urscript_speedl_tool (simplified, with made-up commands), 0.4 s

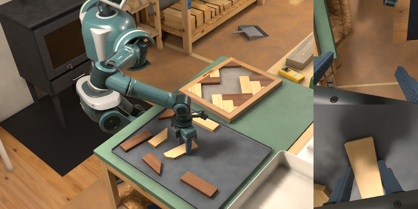R 14 1098 1102, 0 100 0, 50 0 -87, 44. L 53 825 1820, 0 100 0, -48 0 88, 110. Base. Camera 1125, -5 62 78, 100 9 0

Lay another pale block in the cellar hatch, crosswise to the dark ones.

right: speedl(in_tool([0.009, -0.007, -0.073, 0.00, 0.00, 0.07]), a=5)
right: rq_move(168)
left: speedl(in_tool([0.000, 0.000, 0.000, 0.00, 0.00, 0.00]), a=5)
left: rq_move(0)
set_base([0.000, 0.000, 0.000])
